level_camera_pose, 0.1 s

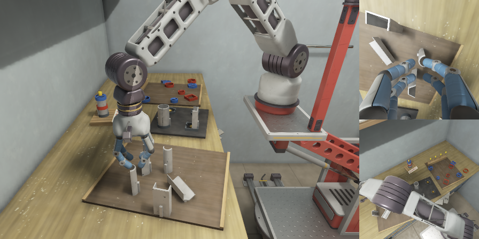R -119 418 538, 1 100 0, -100 1 -8, 15, tips 18 -15 146, 18 16 146, -18 16 146, -18 -16 146. Base. Camera 531, 0 48 88, 100 -1 0
R470604385501600500400501492015t500500500i500500500m500500500r500500500 B500500500

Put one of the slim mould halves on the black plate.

R470607385500600500400500491008t500504500i500496500m500495500r500504500
